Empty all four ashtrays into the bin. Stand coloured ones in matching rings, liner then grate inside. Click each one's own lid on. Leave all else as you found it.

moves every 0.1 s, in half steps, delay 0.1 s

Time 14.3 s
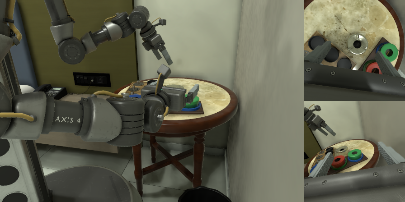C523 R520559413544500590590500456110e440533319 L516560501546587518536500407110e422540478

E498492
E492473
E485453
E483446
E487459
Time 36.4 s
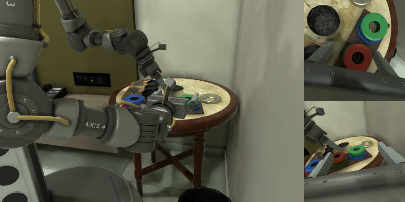C523 R522569423538500592592500462110e449538329 L512582467549587509518500402099e424531511

L491504481
hold
hold
hold
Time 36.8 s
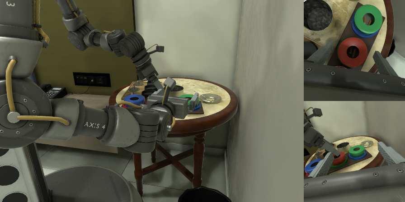C523 R522569423538500592592500462110e449537329 L510582465549587508516500401099e425531511

L500514500
L498528499
L500534500
L500534500
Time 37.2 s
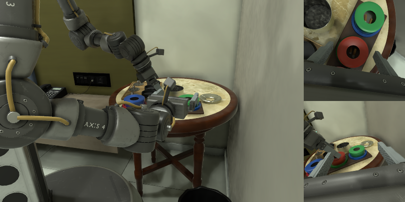C523 R522570423538500592592500462110e449537329 L510587465549587508516500401099e426530512

L501526498
L499516497
L498508499
hold
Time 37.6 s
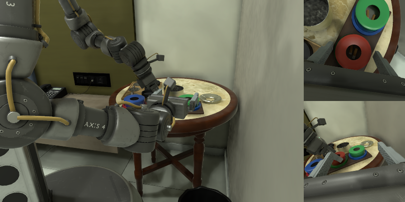C523 R522569423538500592592500462110e449537329 L510591464549587508516500401099e427530512

hold
L500500500500500500460
L500500500500500500460
L500500500500500500460
L500498500500500500460
